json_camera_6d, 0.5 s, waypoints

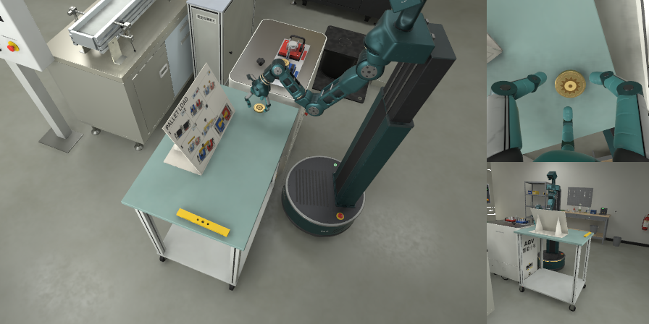R 80 -298 1690, -4 55 83, 98 -12 13, 79, tips 0 -47 153, 41 24 152, -41 24 153. Base. Camera 2128, 5 -55 -83
{"arm": {"position": [0.080, -0.298, 1.690], "rotation": [-0.175, -0.826, 0.535, 0.984, -0.122, 0.132], "gripper": 0.079, "thumb": [0.000, -0.047, 0.153], "index": [0.041, 0.024, 0.152], "middle": [-0.041, 0.024, 0.153]}, "base": [0.000, 0.000, 0.000]}

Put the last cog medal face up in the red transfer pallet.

{"arm": {"position": [0.078, -0.286, 1.708], "rotation": [-0.175, -0.825, 0.538, 0.983, -0.118, 0.139], "gripper": 0.079, "thumb": [0.000, -0.047, 0.153], "index": [0.042, 0.024, 0.152], "middle": [-0.042, 0.024, 0.153]}, "base": [0.000, 0.000, 0.000]}
